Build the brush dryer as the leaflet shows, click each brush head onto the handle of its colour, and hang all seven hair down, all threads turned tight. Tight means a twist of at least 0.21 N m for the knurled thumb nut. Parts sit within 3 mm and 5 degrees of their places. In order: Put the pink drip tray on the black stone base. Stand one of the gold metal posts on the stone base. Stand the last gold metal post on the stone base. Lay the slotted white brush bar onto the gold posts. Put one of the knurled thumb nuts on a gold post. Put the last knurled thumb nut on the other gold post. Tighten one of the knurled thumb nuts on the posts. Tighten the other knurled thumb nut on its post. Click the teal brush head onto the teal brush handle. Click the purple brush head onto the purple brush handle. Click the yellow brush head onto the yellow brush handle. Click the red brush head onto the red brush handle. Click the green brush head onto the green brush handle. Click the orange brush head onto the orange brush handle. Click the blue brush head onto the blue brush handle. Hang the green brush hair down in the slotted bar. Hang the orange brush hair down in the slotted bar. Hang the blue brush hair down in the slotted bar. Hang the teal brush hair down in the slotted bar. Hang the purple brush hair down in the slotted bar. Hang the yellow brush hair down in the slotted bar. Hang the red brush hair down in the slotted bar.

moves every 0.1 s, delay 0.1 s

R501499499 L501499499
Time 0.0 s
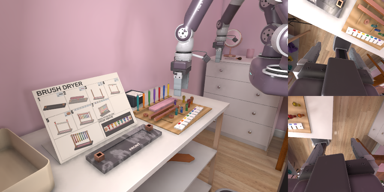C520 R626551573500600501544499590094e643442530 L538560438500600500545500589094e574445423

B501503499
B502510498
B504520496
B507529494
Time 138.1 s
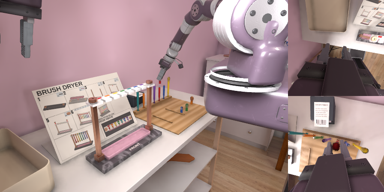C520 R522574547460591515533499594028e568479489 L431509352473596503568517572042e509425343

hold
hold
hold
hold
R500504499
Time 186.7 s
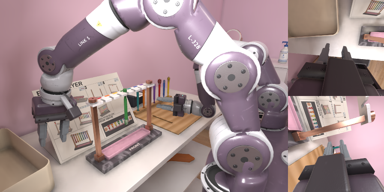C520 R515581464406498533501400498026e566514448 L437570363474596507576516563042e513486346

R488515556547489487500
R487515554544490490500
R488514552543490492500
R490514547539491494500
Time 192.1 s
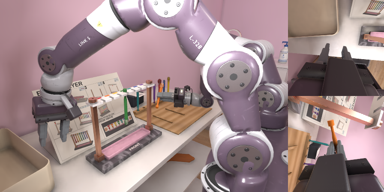C520 R516577470403499525490409460011e576509453 L437570363474596506576516563042e513486346

R491492446460510514500e464495435
R477492450462509515500e469493424
R468492453464509517500e479492422
R466492455465510518500 Le499498500
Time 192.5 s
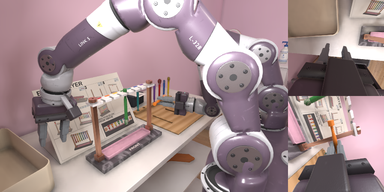C520 R512573447408499538509402519011e562506427 L437570363474596506576516563042e513487346

R466492455465509518500
R466493456466508518500
R467494458468508519500
R470495461471507518500
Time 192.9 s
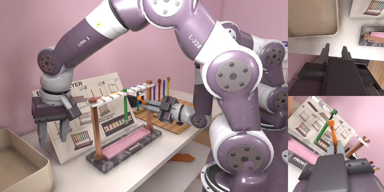C520 R497570428414498551538431561011e559504400 L436570363474596507576516563042e513486346

R472496463473507518500
R473497466475506518500
R475497470479505517500
R474497474480505515500
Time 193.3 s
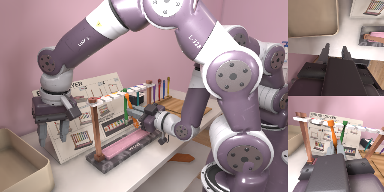C520 R484569412421499561559474576011e558508387 L437570363474596507576516563042e513486346

R478498485485504511500
R484498499493502506500
R491498506
R497498505
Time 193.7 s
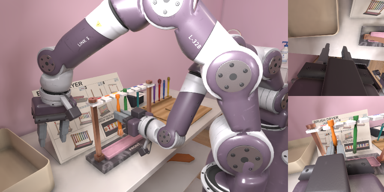C520 R473568405425500566566502575011e554513383 L436570363474596507576516563042e513486346

R500499502
hold
hold
hold
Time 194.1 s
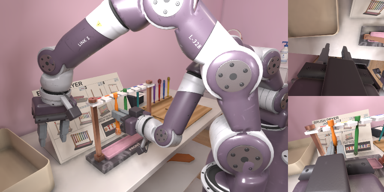C520 R473568406425500566566501575011e554513383 L436570363474596507576516563042e513486346

hold
hold
hold
R503499501
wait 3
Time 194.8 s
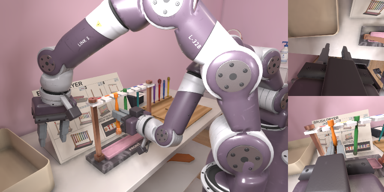C520 R473568406425500566566501575011e554512383 L437570363474596507576516563042e513486346

R496499504
R491500508500500501500
R490501510
R491500510
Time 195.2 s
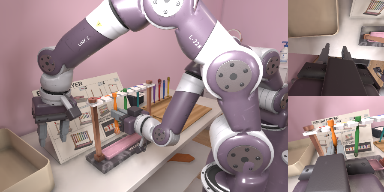C520 R471568408425500566566501575011e553514384 L437570363474596507576516563042e513486346

R492500509
R493500509
R496501505
R499503501
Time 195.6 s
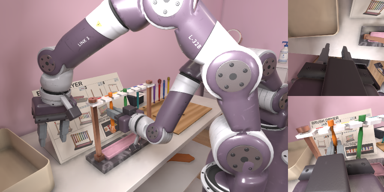C520 R466569412425500566566502575011e550515387 L437570363474596507576516563042e513486346

R501502500
hold
hold
R502500501499500500515
hold
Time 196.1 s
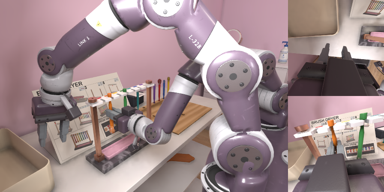C520 R466570412425499566566501575011e550516387 L437570363474596507576516563042e513486346

R501499500
hold
R505499496
R512499491
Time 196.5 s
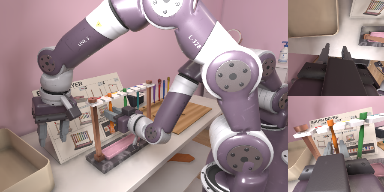C520 R466570412425500566566502575026e550516387 L436570363474596507576516563042e513486346

R521499489502500499500
R531499490505499496500
R537501505511499490500
R539503529519499482500
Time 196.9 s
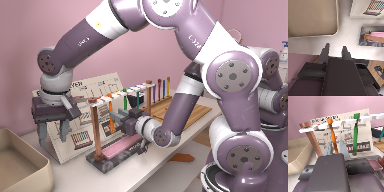C520 R476570408424500565565495576026e555511385 L437570363474596507576516563042e513486346

R539505546524498478500
R538506551525498477500
R538506550525498476500
R538506549526498477500
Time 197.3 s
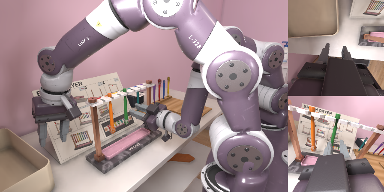C520 R490573425422502563555455570026e557507393 L437570363474596507576516563042e513486346

R539508550526498477500
R539509551526498477500
R538509551526497477500
R535509551525496478500
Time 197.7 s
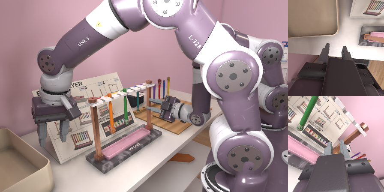C520 R506576446421505561530416546026e558505410 L437570363474596507576516563042e513486346

R530509552525496479500
R525509555526496479500
R520510558526496479500
R517510558526495479500
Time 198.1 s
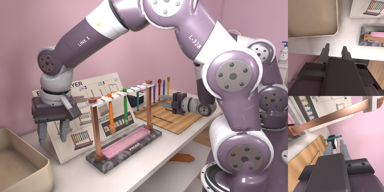C520 R518581470419508558497401510026e564508437 L437570363474596507576516563042e513486346

R515510559526495479500
R513510559526495480500
R513510559526495480500
R513510557525495480500
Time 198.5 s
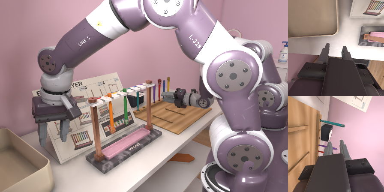C520 R525585496418510556468411469026e577511457 L437570363474596507576516563042e513486346

R512509555524495481500
R510509550522495482500
R509509546521495484500
R509508542519496486500
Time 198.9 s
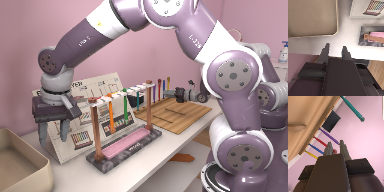C520 R530590520417513554450440437026e587517469 L437569363474596507576516563042e513486346

R508507539517496487500
R507506535516496488500
R506506534516496489500
R506507533515497489500
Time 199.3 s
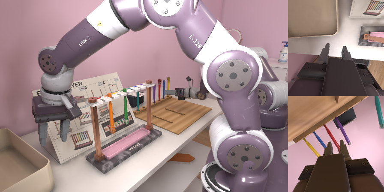C520 R533594537416516552446470421026e593525476 L437569363474596507576516563042e513486346

R505506529513497491500
R503503522510498493500
R502501515507499495500
R501500510505500497500
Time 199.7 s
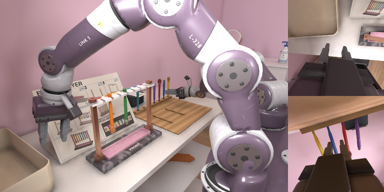C520 R536597551415517550448496415026e596533481 L437569363474596507576517563042e513486346

R500500506503500498500
hold
hold
hold
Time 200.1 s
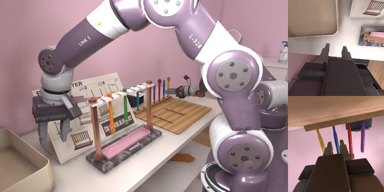C520 R536597553416518551449500414026e596534481 L437569363474596507576517563042e513486346

hold
hold
hold
R499499498
hold
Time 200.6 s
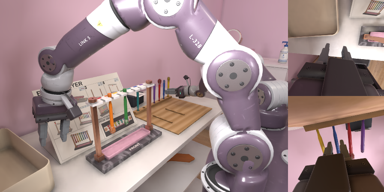C520 R536597553416518551448500414026e596534481 L437569363474596506576517563042e513486346

hold
hold
R495499503
R490499506
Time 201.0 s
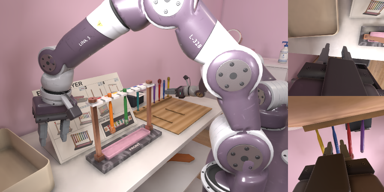C520 R536597553416518551448500414026e596534481 L437569363474596507576517563042e513486346

R489499506
R491499505
R493498504501500500500
R495498503
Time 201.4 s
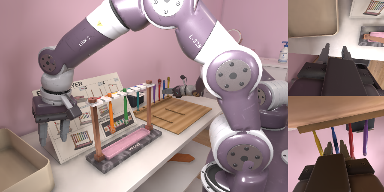C520 R531598556416518551449500414026e593536482 L437569363474596506576517563042e513486346

R497499502
hold
hold
hold
R501498499500500500474
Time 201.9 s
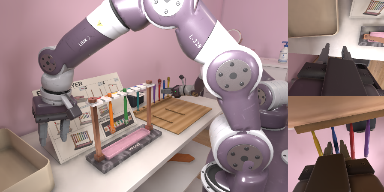C520 R530598557416517551449501414026e592538482 L437569363474596506576517563042e513486346

hold
R501499499
hold
R501497499
R501492499
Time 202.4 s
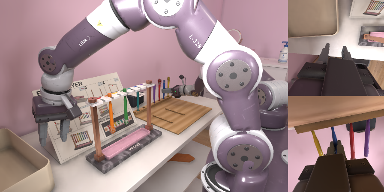C520 R530597557416517551449501414011e592537482 L437569363474596506576517563042e513486346

R500487499
R500483499
R504477492498501502500
R511472479493502505500
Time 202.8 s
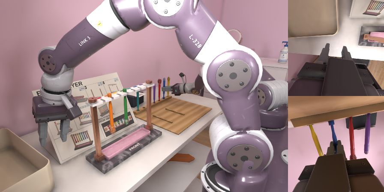C520 R530593557416517551448501414011e592534481 L437569363474596506576517563042e513486346

R510473463485503512500
R501479449476505520500
R493485441470507525500
R491487439467507527500
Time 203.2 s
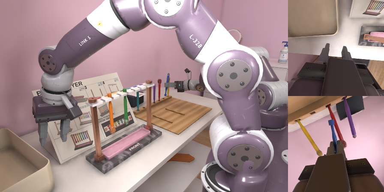C520 R533583542416514553446473421011e593519474 L437569363474596506576517563042e513486346

R491488438467506528500e484480479 Le499501500
R492489438468505528500
R492489438468505529500
R492490439468504529500
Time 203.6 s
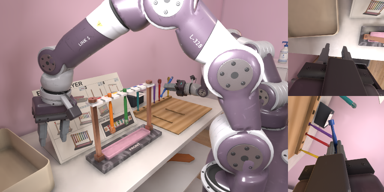C520 R529578512418506557465416458011e585508461 L437569363474596506576517563042e513486346

R492490437468503530500
R492491438469502530500
R492491439469502530500
R493491438469501530500
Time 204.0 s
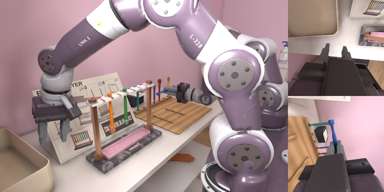C520 R525574486420499559505400505011e573506447 L437570363474596506576517563042e513486346

R491491438469500531500
R487492440470500531500
R480492443470499531500
R473492446470498532500
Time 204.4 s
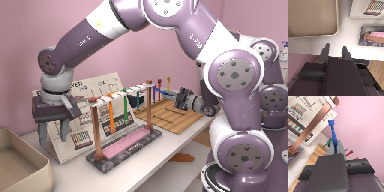C520 R522571463422493562541420544011e562507429 L437570363474596506576517563042e513486346

R470494452472498529500
R471496458475497526500
R472497463478497524500
R473498469480497522500
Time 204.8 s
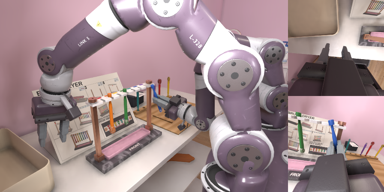C520 R509569441425486564565470569011e558509404 L436570363474596507576516563042e513486346

R477498480485497516500
R483499496493498507500
R491499505
R497499505500499500500
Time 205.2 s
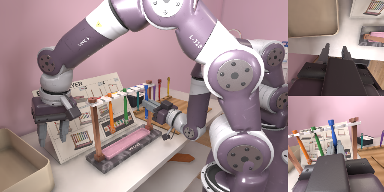C520 R498568433427482566566501575011e556512398 L436570363474596507576516563042e513486346

hold
hold
R501499500
hold
R502499501
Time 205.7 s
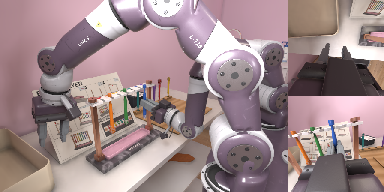C520 R497568434426482565566501575011e556512398 L437570363474596507576516563042e513486346

R502499501
R502499501
hold
hold
R496500505
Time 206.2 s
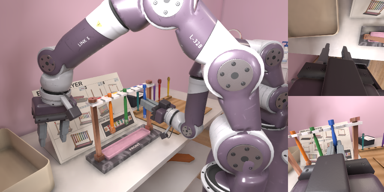C520 R497568434426482565566501575011e556512399 L437570363474596507576516563042e513486346

R491501509500500501500
R490501511
R491500510
R492499509
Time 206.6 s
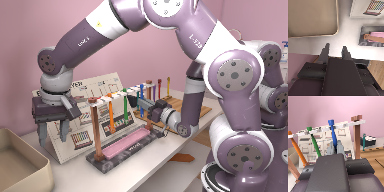C520 R493569438426482565566501575011e554514402 L436570363474596507576516563042e513486346

R492499509
R496502505499500500500
R500504501
hold
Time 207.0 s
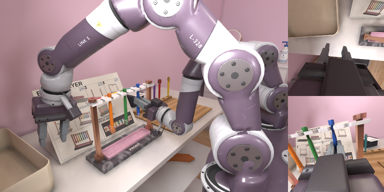C520 R490569441426482565566502575011e552515404 L437570363474596507576516563042e513486346

R501501501
hold
hold
R501501500500500500515
